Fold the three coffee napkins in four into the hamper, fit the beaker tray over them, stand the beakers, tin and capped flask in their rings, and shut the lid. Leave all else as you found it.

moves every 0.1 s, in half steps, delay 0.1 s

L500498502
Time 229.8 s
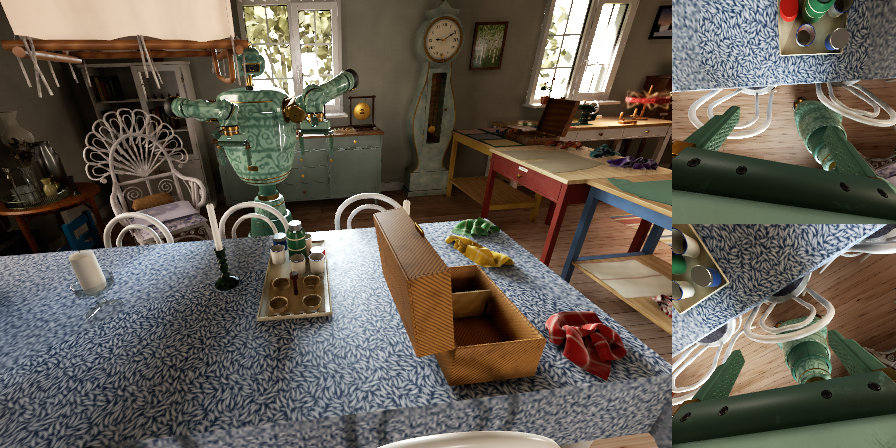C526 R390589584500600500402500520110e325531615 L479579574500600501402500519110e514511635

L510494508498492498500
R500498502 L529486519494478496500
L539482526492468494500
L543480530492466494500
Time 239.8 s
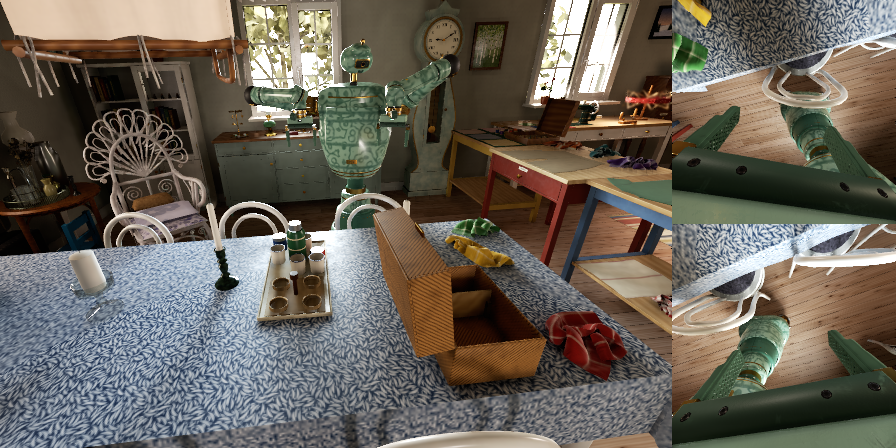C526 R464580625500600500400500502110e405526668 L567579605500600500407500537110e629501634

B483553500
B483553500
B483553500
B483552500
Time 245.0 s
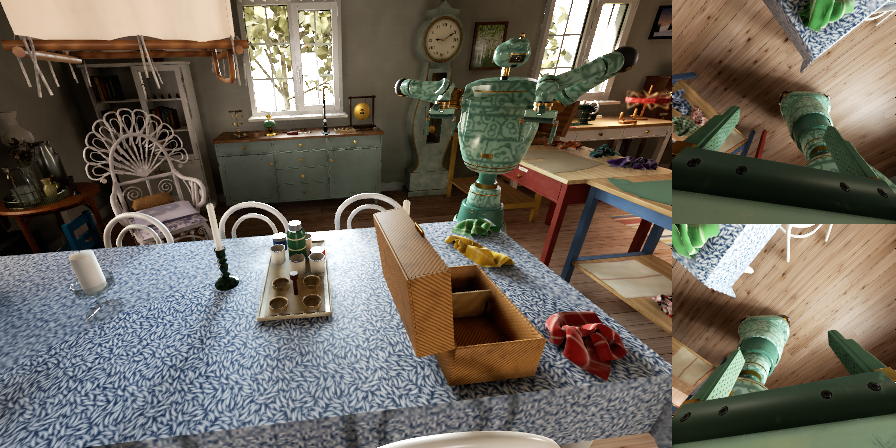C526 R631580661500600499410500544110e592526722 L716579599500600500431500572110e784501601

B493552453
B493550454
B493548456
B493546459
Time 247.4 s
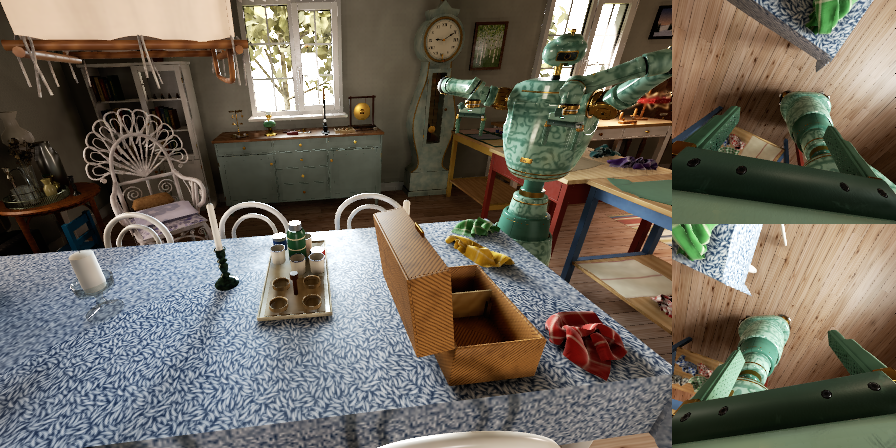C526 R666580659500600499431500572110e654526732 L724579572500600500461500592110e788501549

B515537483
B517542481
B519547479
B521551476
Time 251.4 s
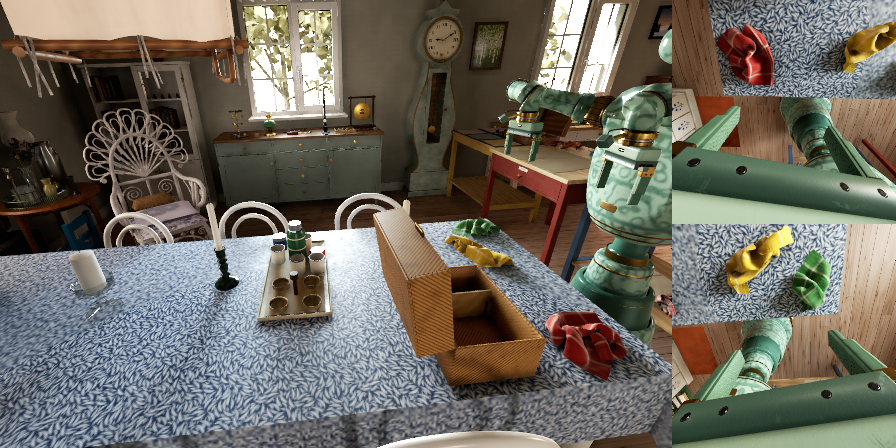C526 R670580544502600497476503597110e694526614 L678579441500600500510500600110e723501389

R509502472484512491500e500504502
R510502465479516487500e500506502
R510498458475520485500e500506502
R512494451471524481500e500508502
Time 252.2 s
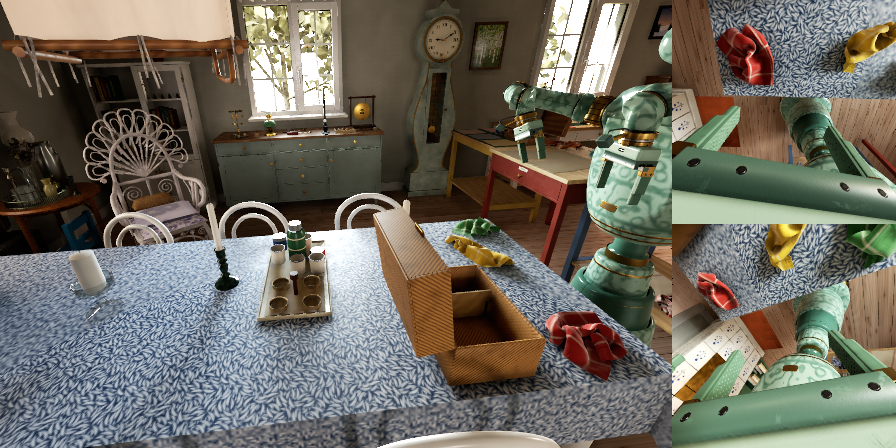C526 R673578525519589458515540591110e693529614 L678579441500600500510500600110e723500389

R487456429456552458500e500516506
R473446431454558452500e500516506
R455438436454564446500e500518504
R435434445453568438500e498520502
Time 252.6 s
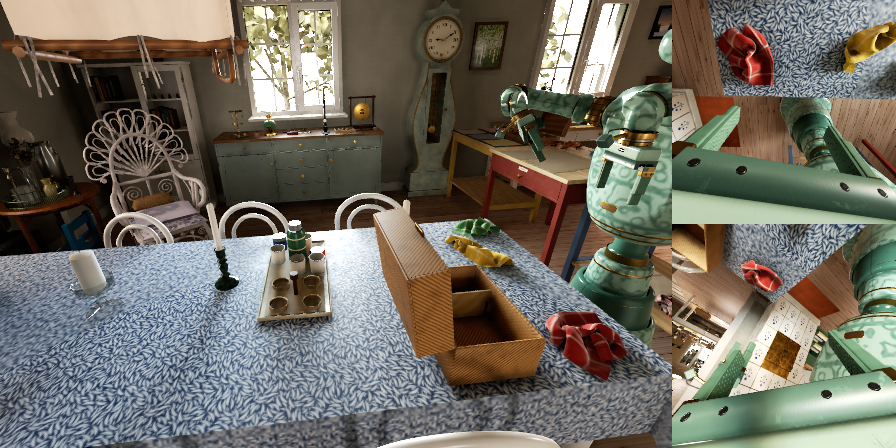C526 R667566509519559422567550554110e693533614 L678580441500600500510500600110e723501389

R416432458451572432500e500520504
R397436475451576428500e500522504
R381440491453576426500e500520504
R382450501455568430500e494512494
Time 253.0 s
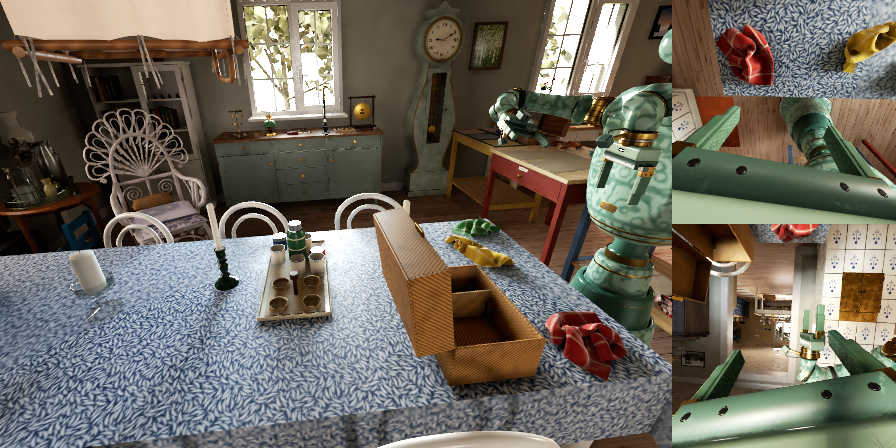C526 R649554503497528404598520502110e692535615 L678580441500600500510500600110e723501389

R390458501457558438500e487510487
R394468503463552444500e483508481
R396484507467550443500e481504477
R397498517469552441500e481500475
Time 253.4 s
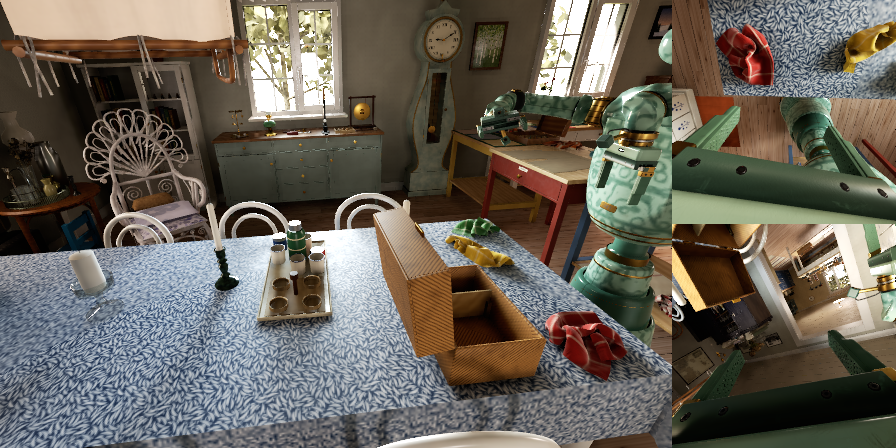C526 R623546504461508408585464461110e689536611 L678579441500600500510500600110e723501389

R401516522473552439500e483502475
R411532528477550437500e481500473
R423550531481550435500e483502475
R435562531483548433500e485504477
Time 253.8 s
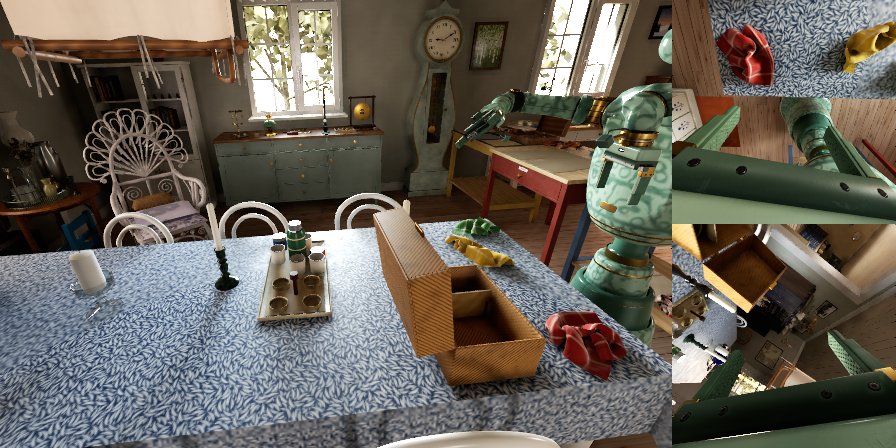C526 R605551509438515423547429448110e686536607 L678580441500600500510500600110e723501389

R453570530485546433500e483502473
R467572528487542433500e485496473
R479558527485542433500e487494475
R489544525483542433500e485492471
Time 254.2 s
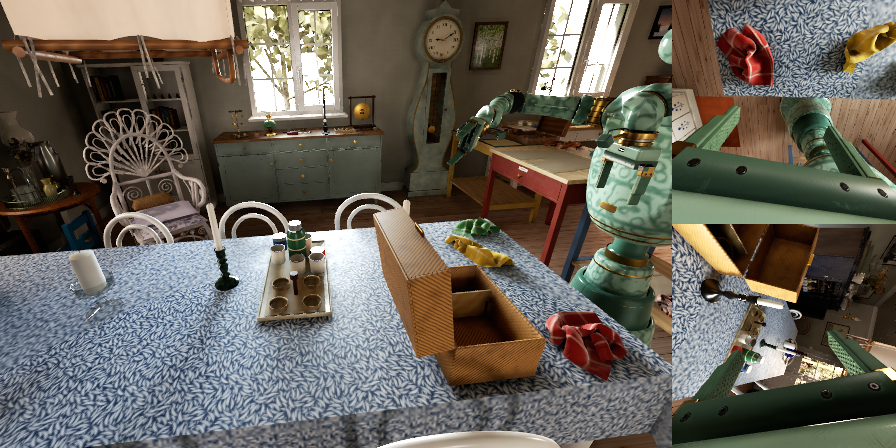C526 R595567516430544444482413454110e682536600 L678579441500600500510500600110e723501389

R497532524483542433500e489488474
R507524524483542433500e491486476
R517520523483540435500e491490478
R529518519487536437500
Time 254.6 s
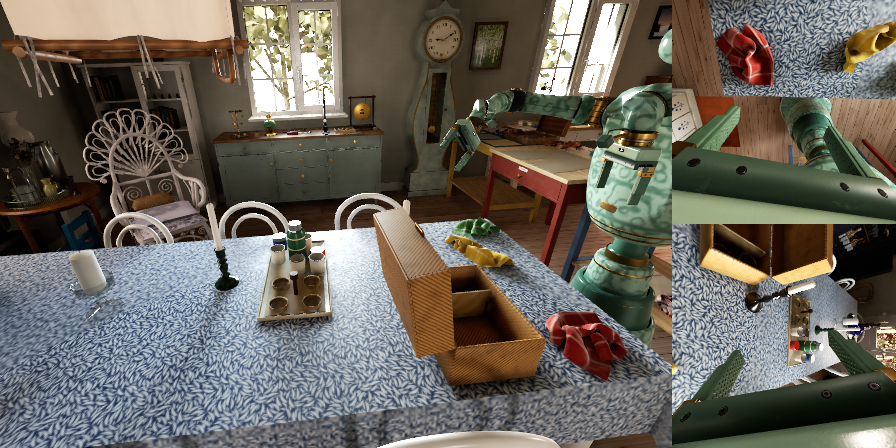C526 R596573521443569456431430480110e680534595 L678579441500600500510500600110e723501389

R539520520495528440500
R541524530510522448500
R540528544522514455500
R538526552528508463500
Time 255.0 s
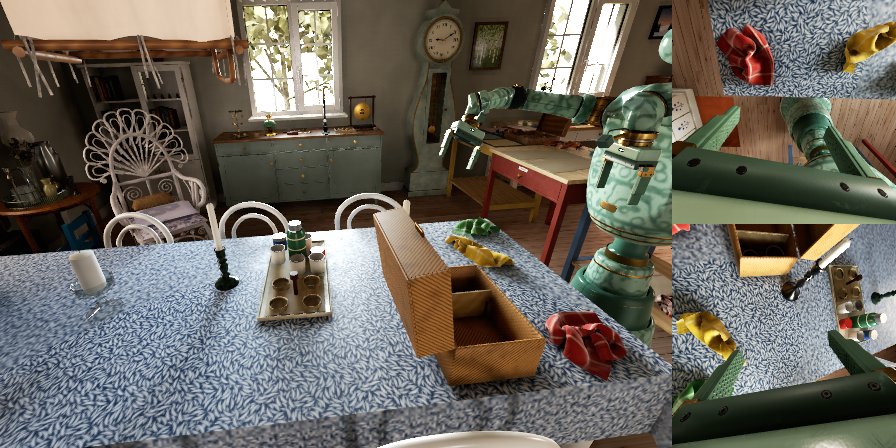C526 R605579527468589467407463493110e679530591 L678580441500600500510500600110e723501389

R534518553529506469500
R532510551527504473500
R530504547525502477500
R526498541523502481500
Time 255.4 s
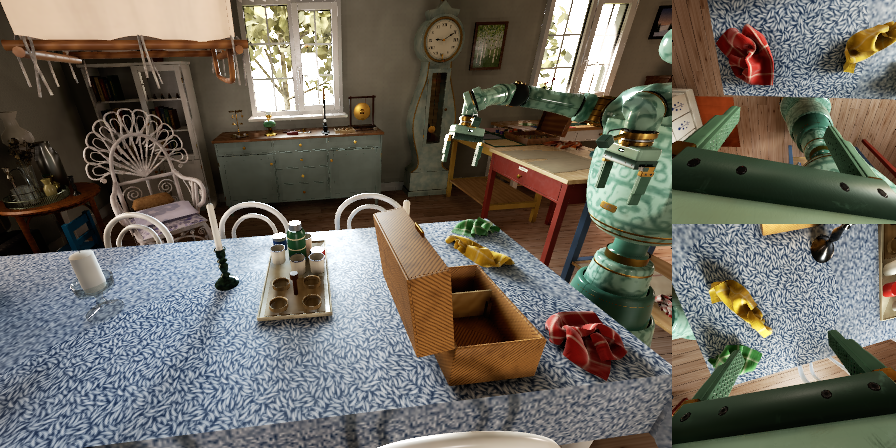C526 R612581537486598485402485491110e678527588 L678580441500600500510500600110e723501389

R524496535519502483500
R519492531515500485500
R515492525514500489500
R511494520512500491500e499486486
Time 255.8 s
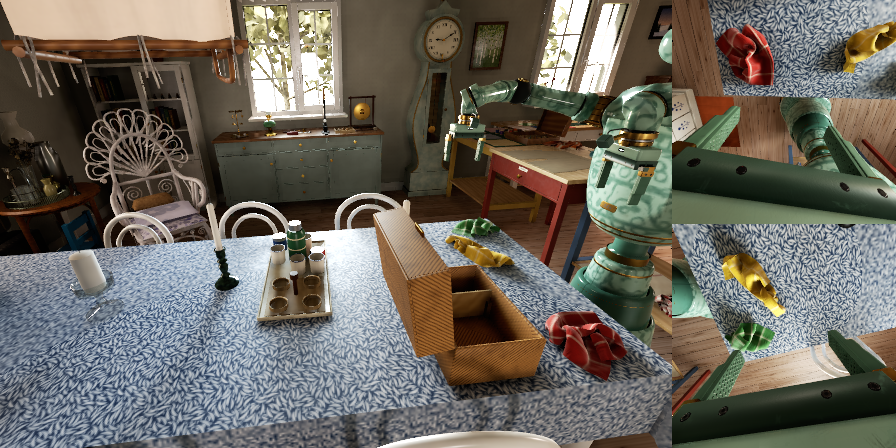C526 R616580543496600495400496491110e678525586 L678579441500600500510500600110e723501389

R509496514
R504496508504500498500
hold
hold
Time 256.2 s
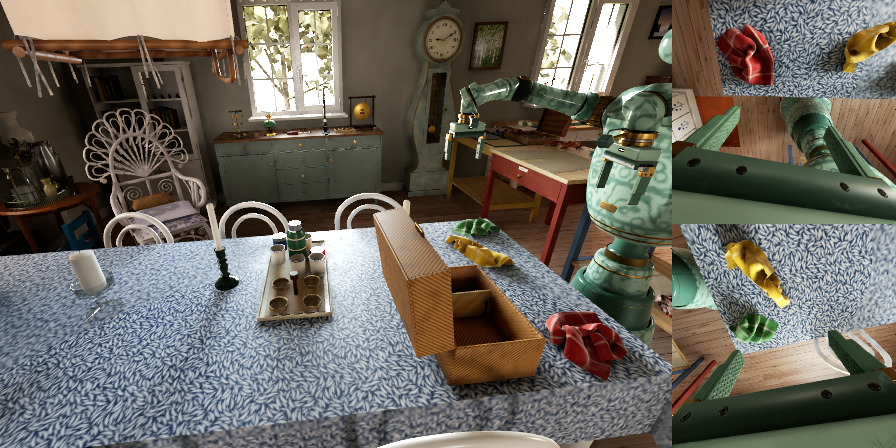C526 R617580546500600500400500491110e678523585 L678579441500600500510500600110e723501389

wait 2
L500498496
L495492486500498502500
L491484472502496506500e523500485
L488478456504496508500e537498478
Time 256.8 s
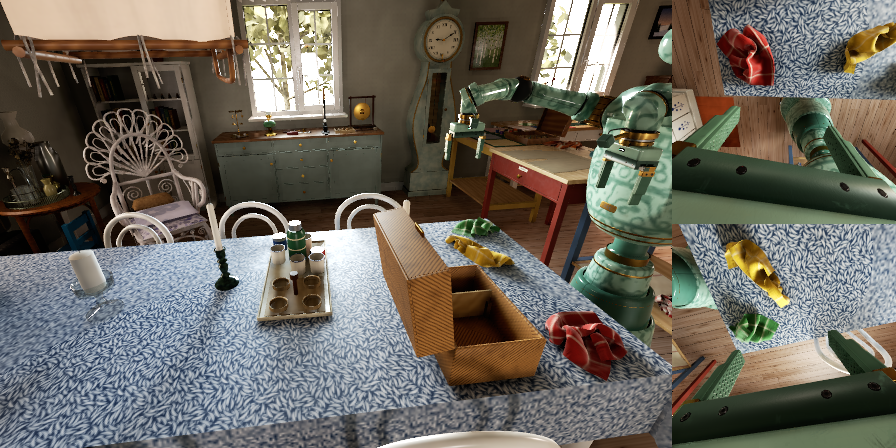C526 R617580546500600500400500491110e678523584 L677579440500600500509500600110e724501388

L485472445504496510500e547500474
L485468433507494512500e557506467
L487466423509494514500e566514463
L490464414511494516500e572526459
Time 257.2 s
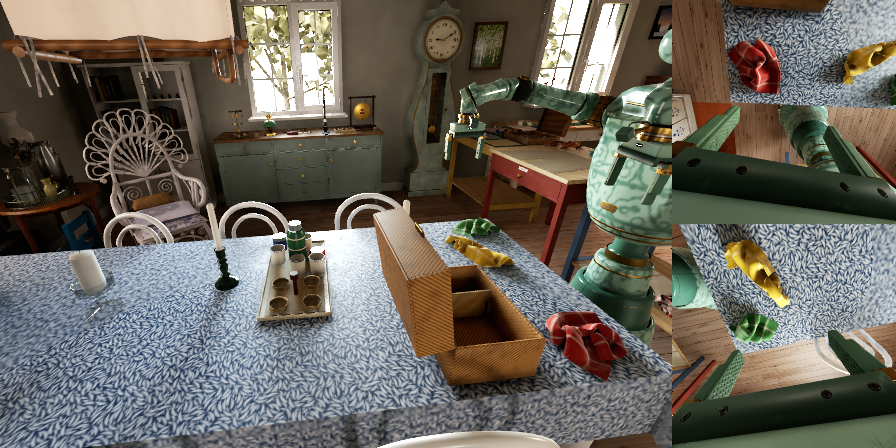C526 R617580546500600500400500491110e678523584 L674573428493600505506496600110e734502382

L496468410513496515500e576536459
L500474410515498517500e576548459
L504484416519500519500e574564459
L505494426523506521500e564576463
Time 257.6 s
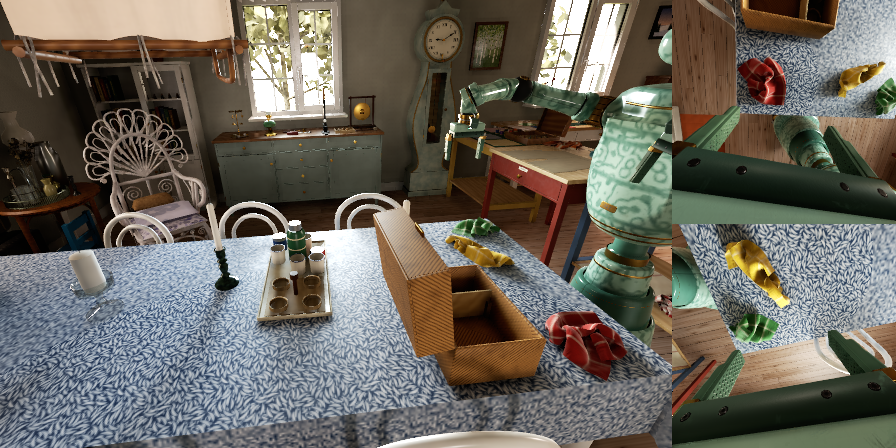C526 R617580546500600500400500491110e678523584 L673566408479596517504484599110e754514371

L501506440523512521500e551590468
L494518458525518523500e535602472
L485526481525522525500e513604481
L474530503525528527500
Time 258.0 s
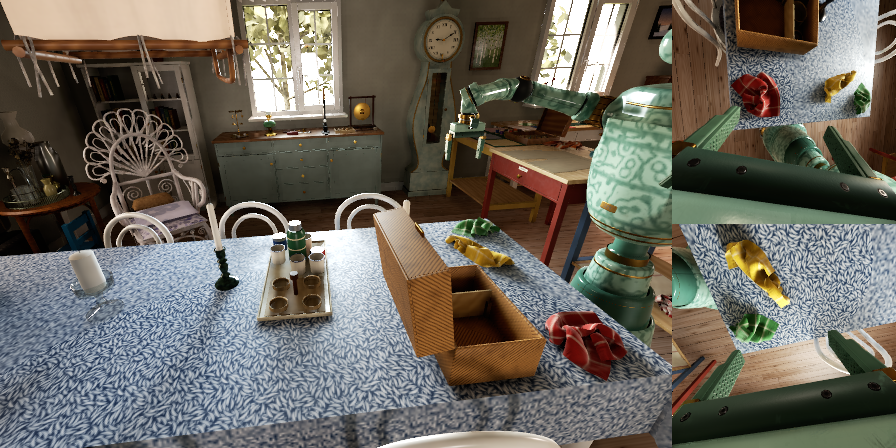C526 R617579546500600500400500491110e678523584 L672569396466586538519467592110e761535365

L465532528523536527500e470604495
L454526552519542529500e448602504
R502500500 L447518574515544531500e433588513
L444510589513546531500e419572522
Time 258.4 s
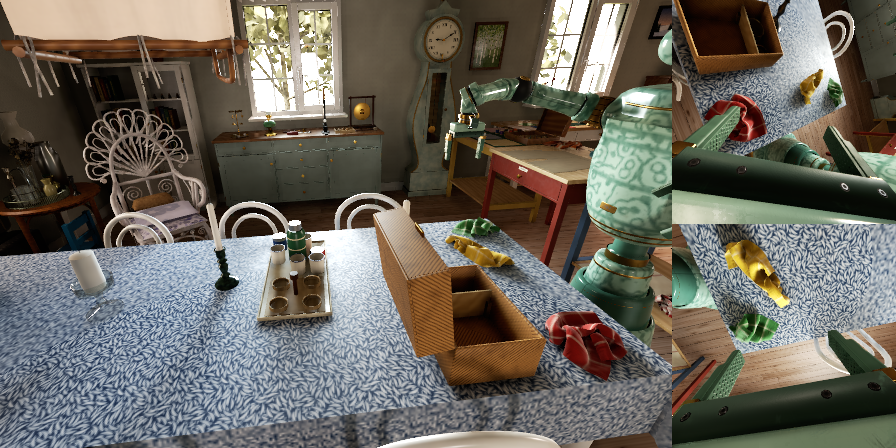C526 R617579546500600500400500491110e678523584 L665574402464572559546459579110e755551364

L444500601509548532500e415552526
L449488606505548532500e409536532
L457480608503546532500e411520534
L465478606499544530500e418508536
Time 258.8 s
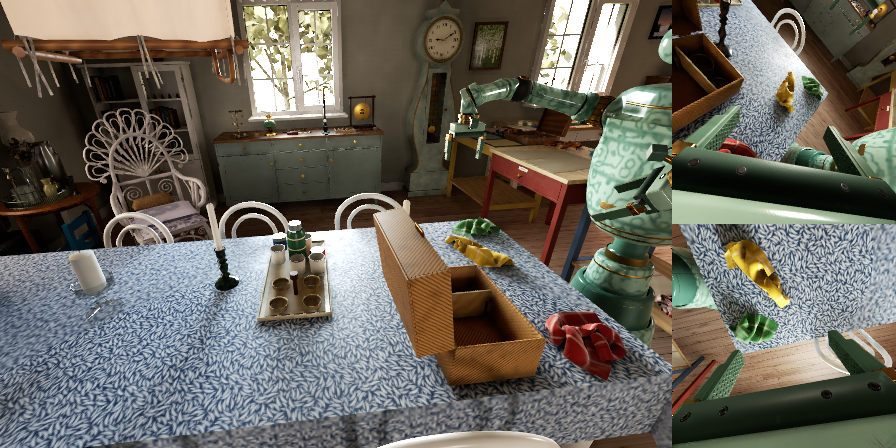C526 R617580546500600500400500491110e678523584 L653575423473560576579469553110e736564370

L472476599497540528500e424498537
L478474589497536526500e434490535
L485476577495530522500e445486530
L491480562495524518500e455486526
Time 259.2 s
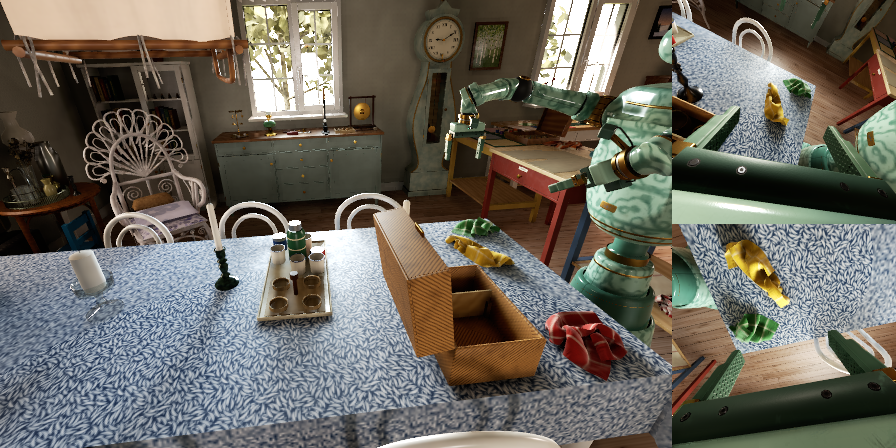C526 R617580546500600500400500491110e678523584 L646569447487556582597490522110e716563380

L494484546497520514500e467486522
L497490532498514510500e479490515
L501492518498506506500
hold
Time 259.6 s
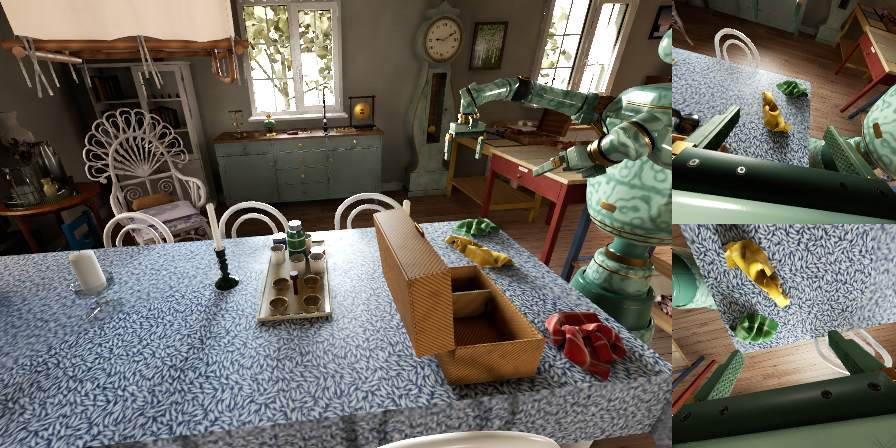C526 R617580546500600500400500491110e678523584 L645567456493557582600499509110e711560384

hold
L500500498500500500500
hold
hold
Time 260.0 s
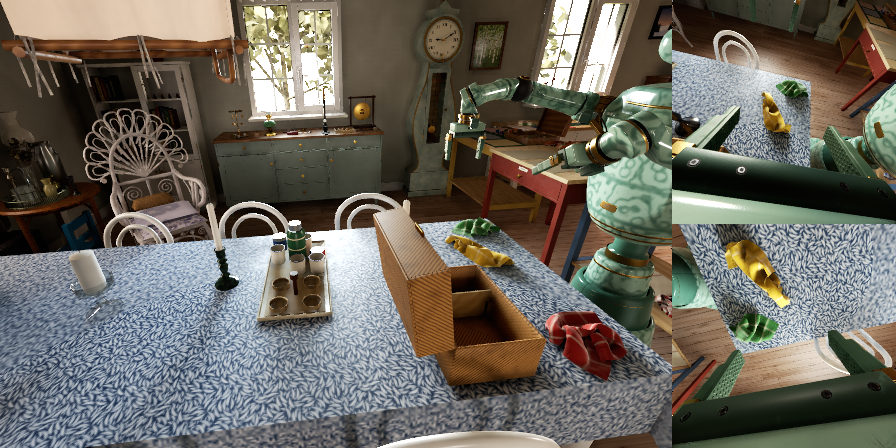C526 R617580546500600500400500491110e678523584 L645567456493557582600500509110e711560384

R500506500e496516502 L502506500e498510500
R500518500e492536506 L500518500e496524500
R500530502500500498500e490550510 L500530500e494538500
R500538500e490556510 L498538500e494546498
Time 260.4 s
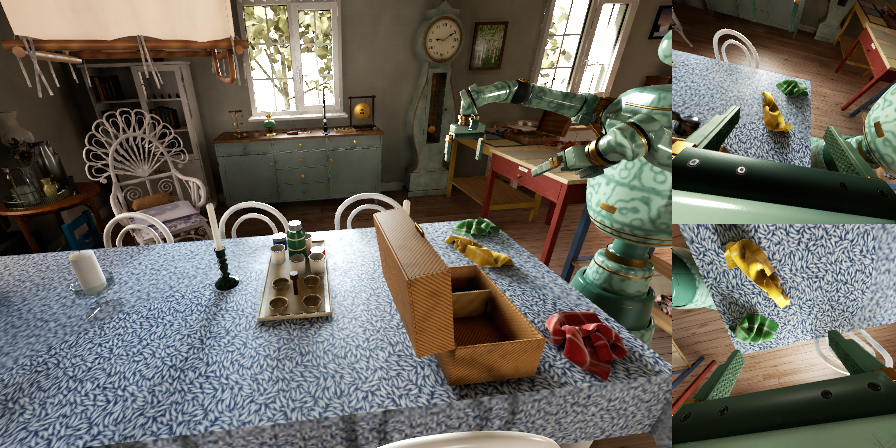C526 R617583546500600500400500491110e677529586 L645569456493557582600500509110e710565384

R500548500e489562513 L500548500e494552496
R500556500e489566513 L500554500e496558496
R500552500e489560513 L500552500500500498500e496556496
R500546500e490554510 L500546500e494550496
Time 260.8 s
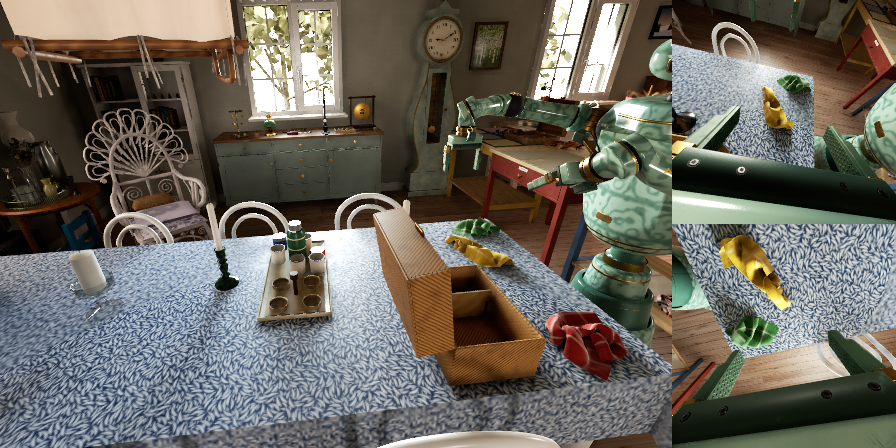C526 R617594546501600500400501491110e675543588 L645580456493558581600500509110e709577383

R500540500e490550510 L502540500e496546494
R502542500e490548510 L502540500e496546494
R502540500e490546510 L500540502e496546494
R500540500e490546508 L500540502e496546494
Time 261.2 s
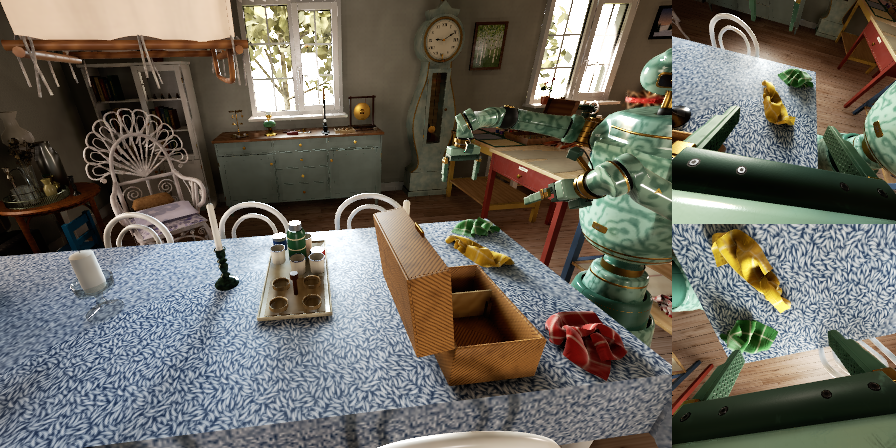C526 R617603546501600500400501491110e672553591 L645590456493558581600499509110e708587382

R500538500e490544508 L500538500e496544492
R502540500e490546510 L502540500e496544492
R502538500e490544510 L502538500e496544492
R500536502e490542510 L502538500e496544492
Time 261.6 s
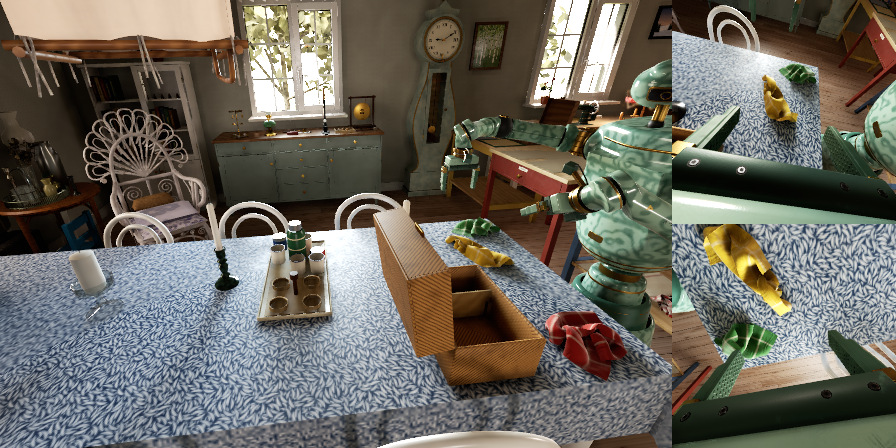C526 R617612545501600500400501491110e670563593 L644599456493558581600499509110e707596381

R502538502e488542511 L502538500e494544492
R502540500e488546511 L502540500e494546492
R502542500e488548511 L500542500e494546492
R502540500e488546511 L502540500e494544492
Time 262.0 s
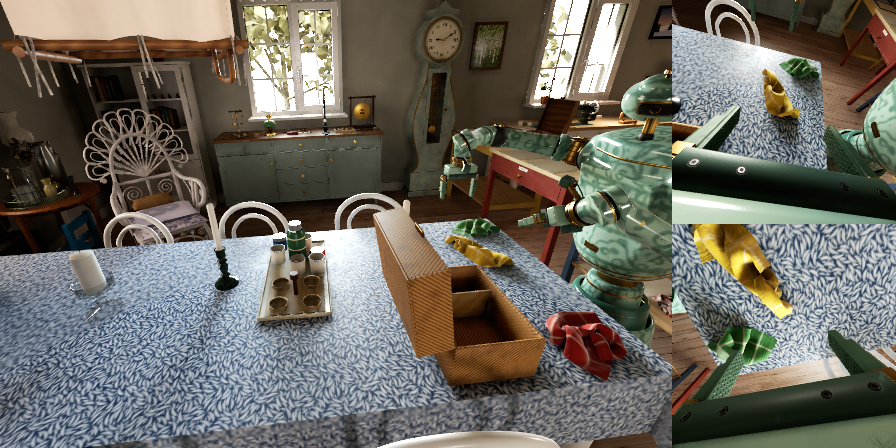C526 R617621546501600500400501491110e668573596 L645607456493558581600499509110e706606379

R502536500e488544511 L502536502e494544492
R502532500e488540511 L504534502e494542492
R502526502e490536510 L502526500500500502500e494538490
R502514500e492524508 L504514500e494526492
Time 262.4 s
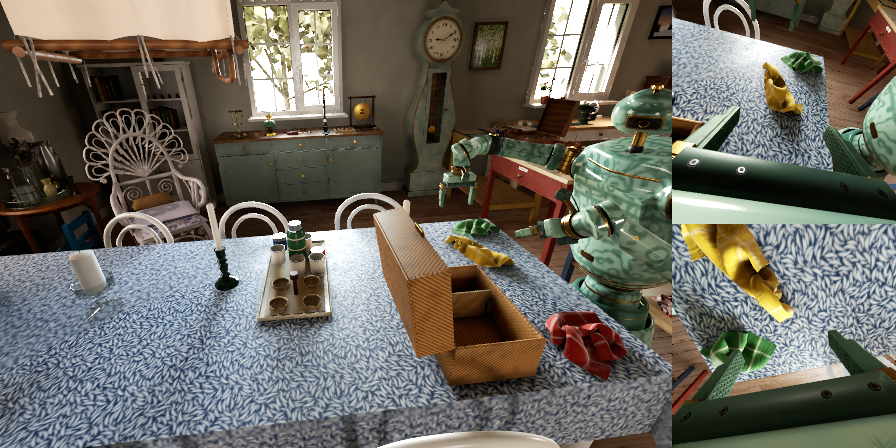C526 R617628546500600500400500491110e666580597 L645615456493558581600499509110e705613378

R504504500500500500500
hold
hold
R500502500500500500500
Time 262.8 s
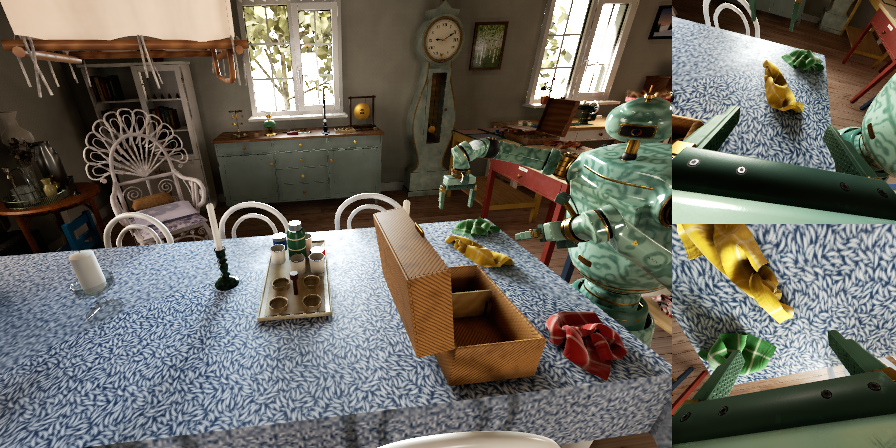C526 R617629546500600500400500491110e666583599 L645616456492558581600500509110e704616377

hold
R500506500500500500460
R500538500500494500460
R498574500500490500460
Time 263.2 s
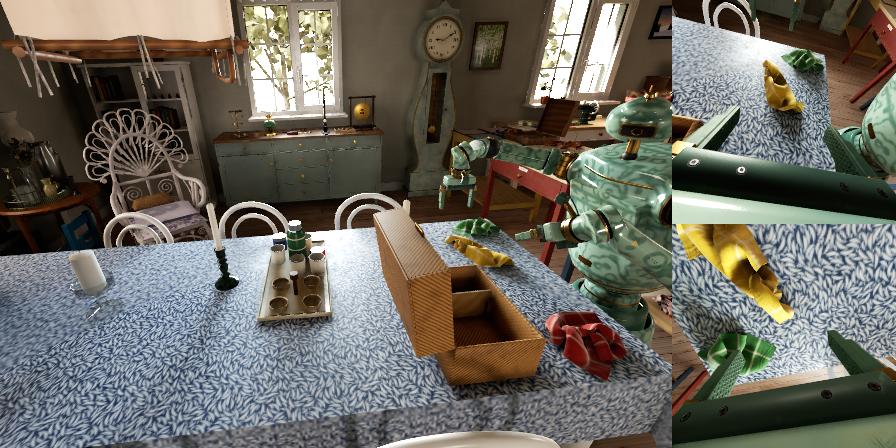C526 R617630546500600500400500491095e665583598 L645616456493558581600500509110e704616377

R498592500500488500460
R498592500500488502500
R498590498498488502500
R498584498498488500500
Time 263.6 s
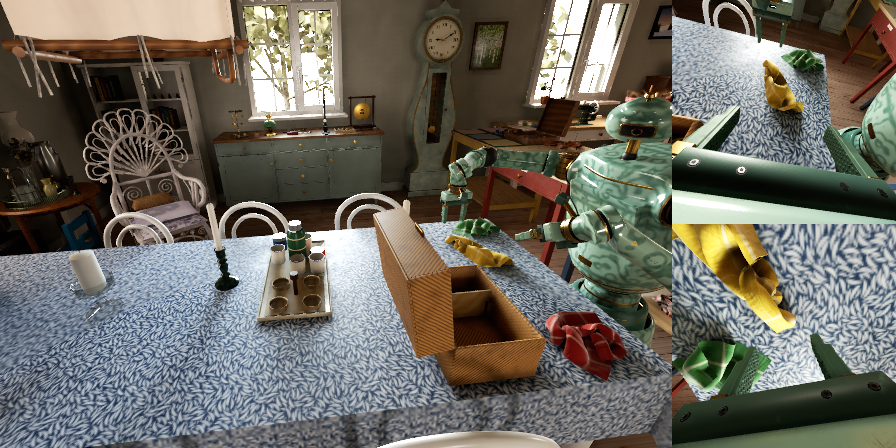C526 R616648546500600501401500483052e665594599 L645616456493558581600500509110e704616377

R498554500500492500500
hold
R502500500
hold
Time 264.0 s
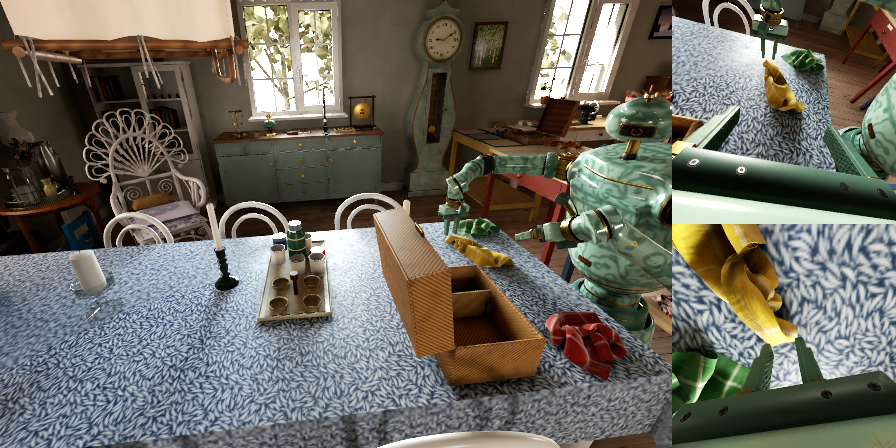C526 R616660545500600500403500477030e665601598 L645616456493558581600500509110e704616377

hold
R502504500500496500500
R502508500500494500500
R502510502500494500500
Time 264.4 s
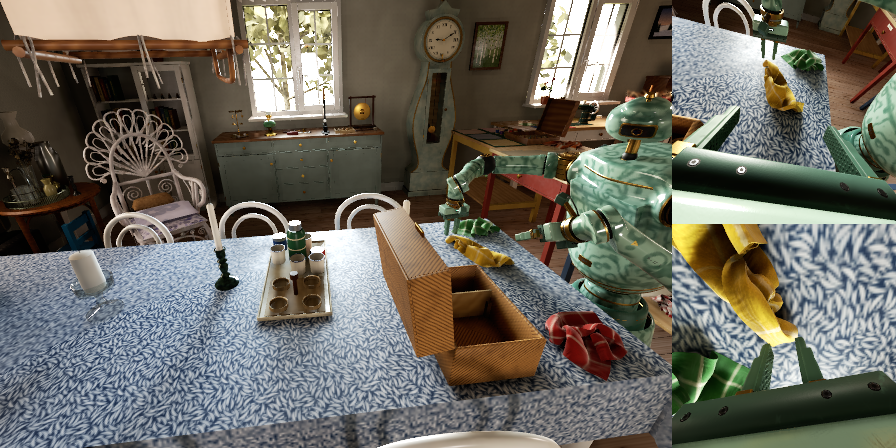C526 R616660545500600500403500476030e665602599 L645616456493558581600500509110e704616377

R504510502500492500500
R504510500500492500500
R504510500500492500500
R502510502500492500500
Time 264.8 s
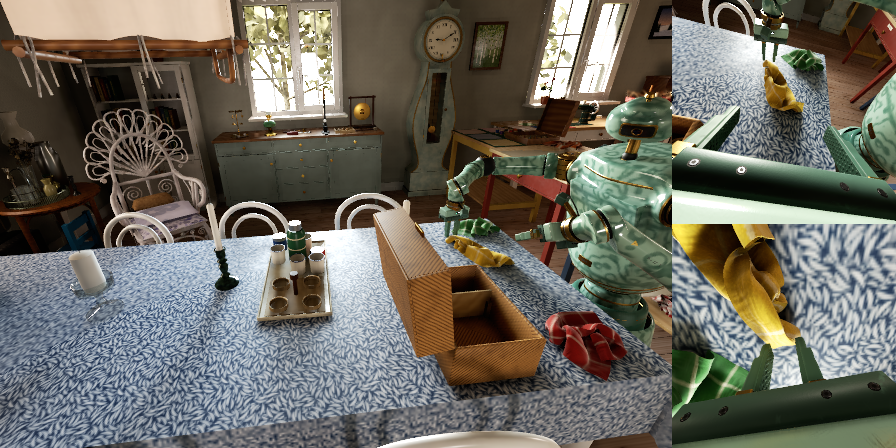C526 R616663546500600500405500470030e665604599 L645616456493558581600500509110e704616377

R502510502498492502500
R504510502498494502500
R504510502500494500500
R504510500500492500500
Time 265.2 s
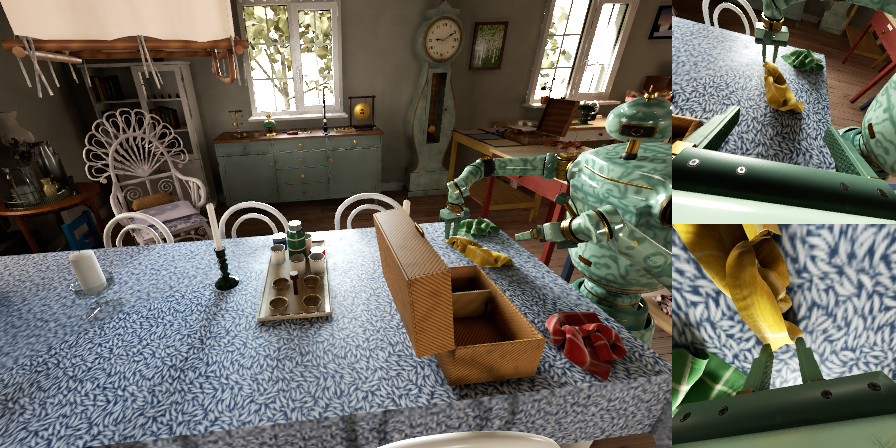C526 R617665546499600500406499466030e666605599 L645616456493558581600500509110e704616377

R502510500500492500500
R502510500
R502510500
R502510500
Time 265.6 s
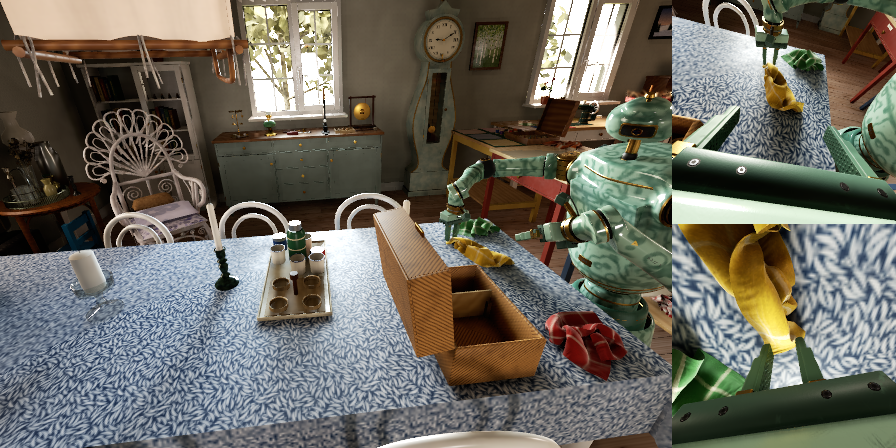C526 R617667546500600500408500461030e666607599 L645616456493558581600500509110e704616377

R500510500
R500510500
R502510502
R500498500
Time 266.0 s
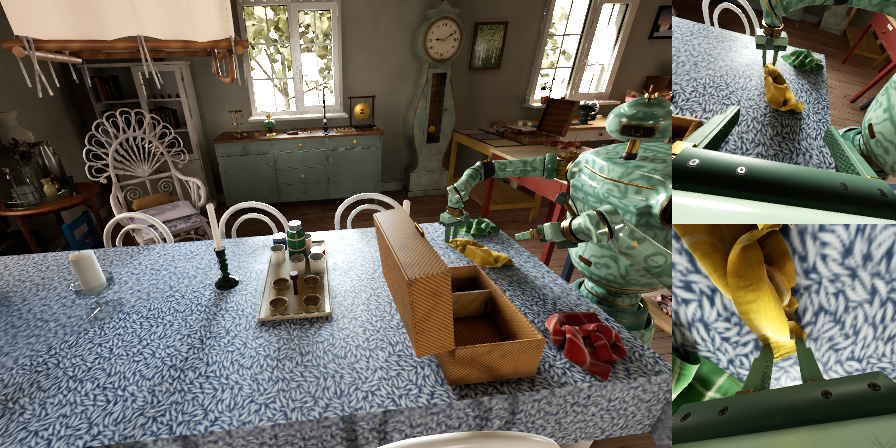C526 R617669546499600500408499461030e666608599 L645616456493558581600500509110e704616377

R500498500
hold
hold
R502500502
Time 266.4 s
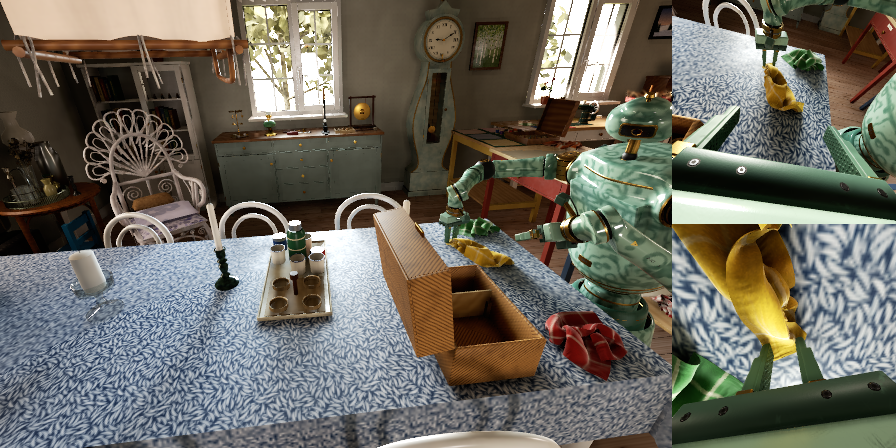C526 R617669546500600500408499461030e666608599 L645617456493558581600500509110e704616377

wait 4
R502502500
R502504500
hold
R502504500500500500496
hold
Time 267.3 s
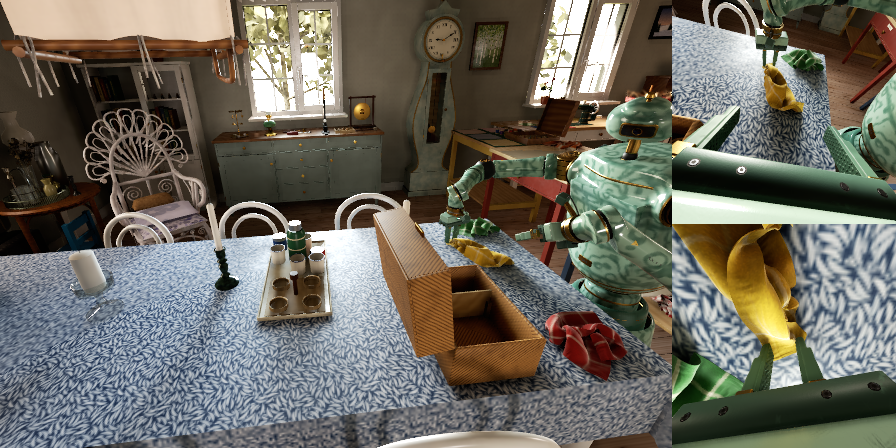C526 R617669546499600499408499461030e666608599 L645616456493558581600500509110e704616377

R502506502
hold
R502506500502498498496
hold
R502504502500500500496
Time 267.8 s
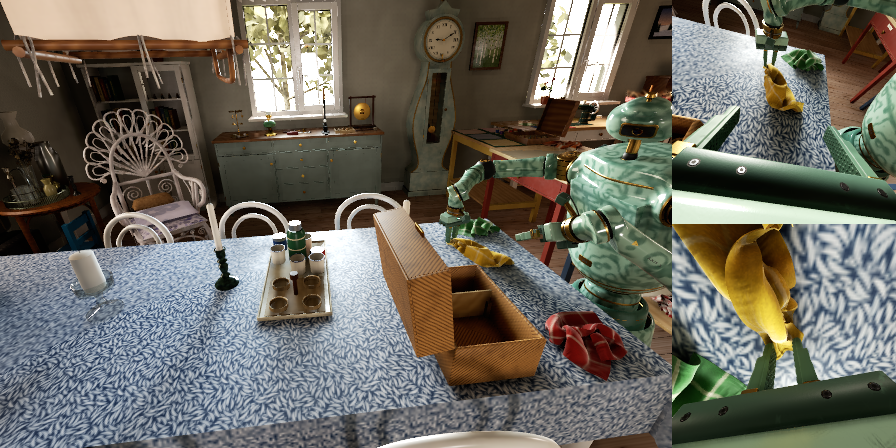C526 R617669546499600500408499461022e666608599 L645616456493558581600500509110e704616377

hold
R502506502500500500496
hold
R502504500502500498496
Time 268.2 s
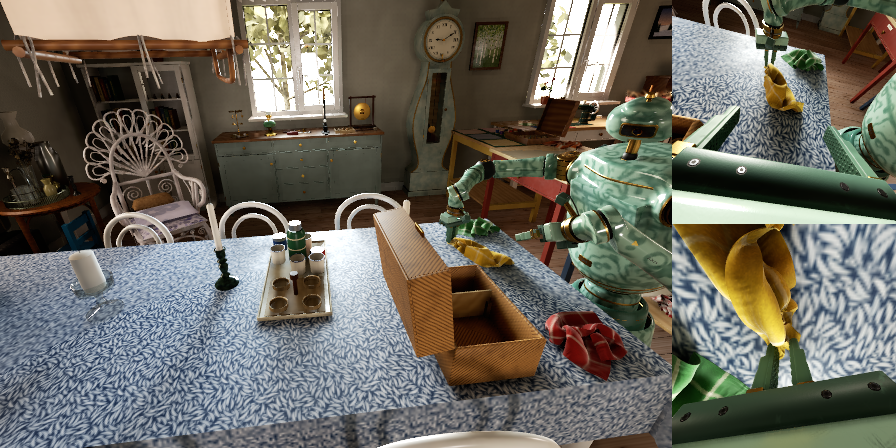C526 R617669546499600499408499461015e666608600 L645616456493557581600500509110e704616377

hold
R500506500500500500497
R500506500500500500500
R502506500500500500497
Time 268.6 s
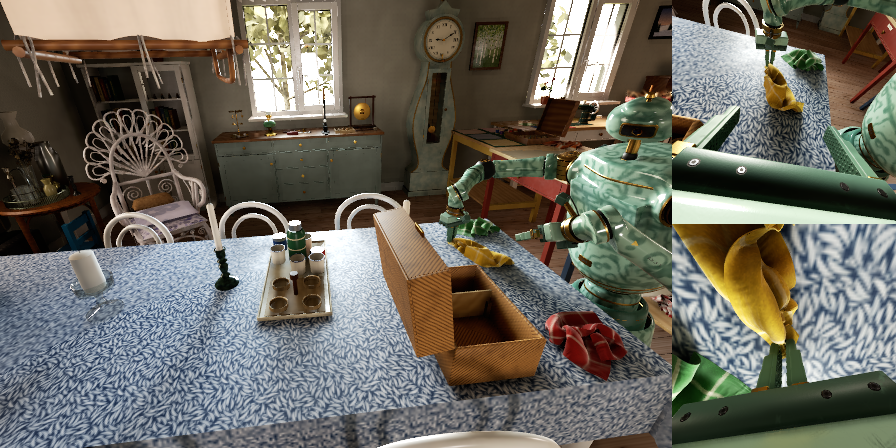C526 R617669546499600499408499461007e666608599 L645616456493557581600500509110e704616377

hold
R502504502
hold
hold
R502506500
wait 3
R502504500
hold
hold
R500506500
hold
R502504500
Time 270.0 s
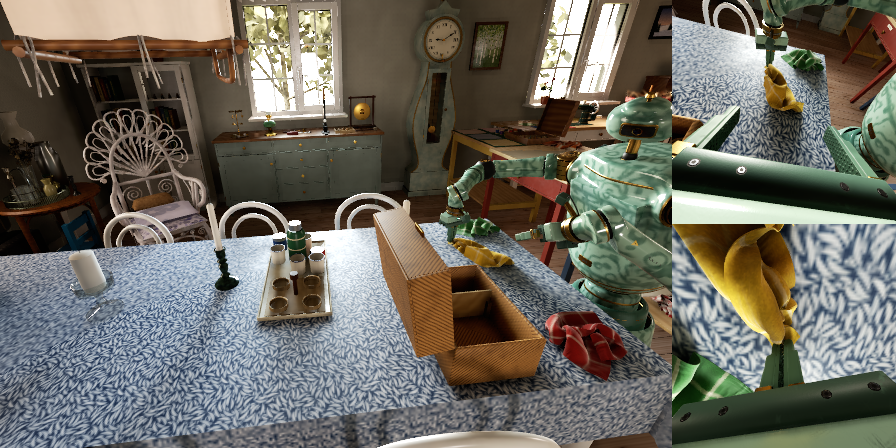C526 R617669546499600499408499461002e666608599 L645616456493558581600500509110e704616377

hold
hold
R502506500
hold
hold
hold
hold
hold
R502504500
hold
hold
R502506500
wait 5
R502504500
hold
hold
R502506500
hold
hold
hold
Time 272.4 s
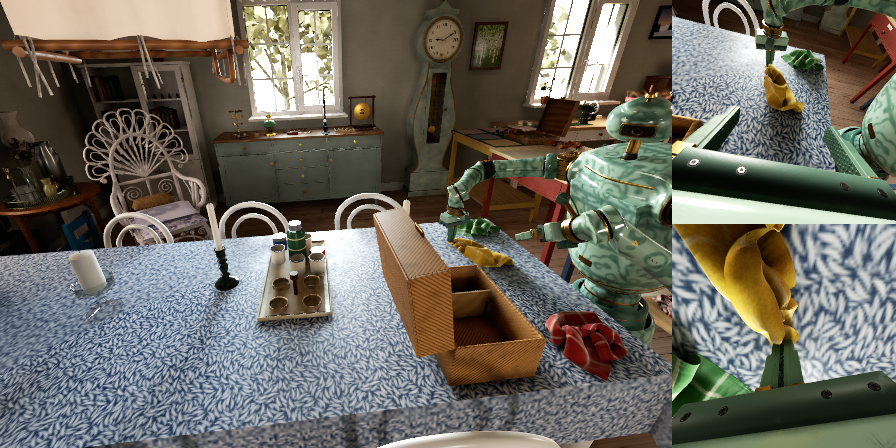C526 R617669546499600499408499461002e666608599 L645616456493558581600500509110e704616377

hold
hold
R502504500
hold
R500506500
hold
hold
R502504500
hold
hold
R502506500
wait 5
R502504500
hold
hold
R502490498
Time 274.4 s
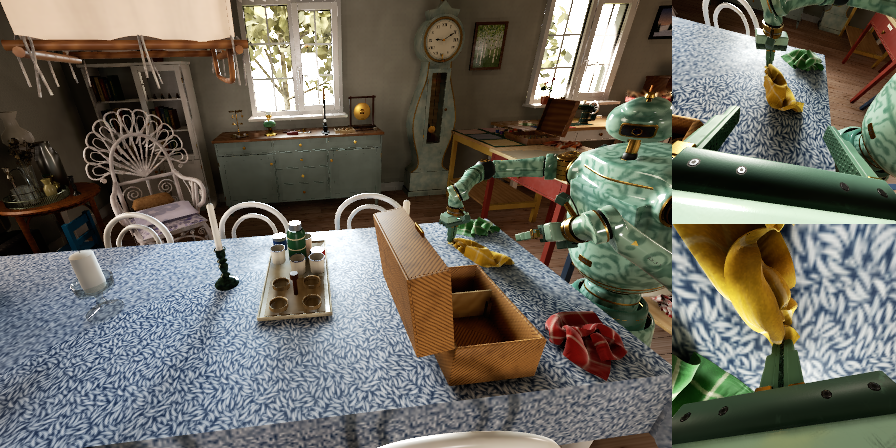C526 R617669546499600499408499461002e666608599 L645616456493558581600500509110e704616377

R504480498502500498500
R504472496
R504470496
R504468496
